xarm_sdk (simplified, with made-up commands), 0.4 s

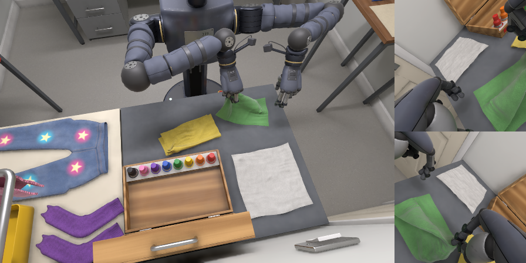R 378 94 132, -9 -3 -100, 96 25 -10, 0, tips 10 48 121, 23 47 125, 6 64 123, -10 43 56, -22 42 51. L 402 285 116, -4 1 -100, -98 20 4, 61, tips 15 -9 125, 24 -84 126, 7 -86 126, -9 -40 64, -21 -39 59. Base. Camera 855 -103 863, -41 5 -91, 14 99 -1
right.set_servo_cartesian([378.2, 94.2, 131.6, -174.4, 0.1, 104.4])
right.set_gripper_position(0)
right.move_thumb(9.6, 47.6, 120.7)
right.move_index(22.5, 47.4, 124.8)
right.move_middle(6.5, 63.9, 123.4)
right.move_ring(-9.9, 42.6, 55.9)
right.move_little(-21.8, 41.8, 51.2)
left.set_servo_cartesian([402.4, 284.6, 116.2, 177.8, -0.1, -101.8])
left.set_gripper_position(542)
left.move_thumb(14.9, -8.7, 124.9)
left.move_index(24.0, -83.6, 126.1)
left.move_middle(6.8, -86.2, 125.7)
left.move_ring(-9.5, -39.6, 64.5)
left.move_little(-21.4, -38.8, 58.6)
base.move(0.0, 0.0, 0.0)

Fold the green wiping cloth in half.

right.set_servo_cartesian([378.0, 94.3, 131.7, -174.4, 0.1, 104.4])
right.move_thumb(17.0, 57.5, 116.8)
right.move_index(20.3, 37.3, 120.1)
right.move_middle(6.3, 62.0, 122.8)
right.move_ring(-10.0, 42.8, 55.6)
right.move_little(-21.1, 40.9, 51.8)
left.set_servo_cartesian([438.0, 268.2, 98.9, 181.6, -0.2, -104.4])
left.set_gripper_position(595)
left.move_thumb(14.9, -5.6, 124.2)
left.move_index(23.4, -87.7, 125.1)
left.move_middle(6.8, -88.1, 125.3)
left.move_ring(-9.5, -39.8, 65.2)
left.move_little(-21.4, -39.4, 59.3)
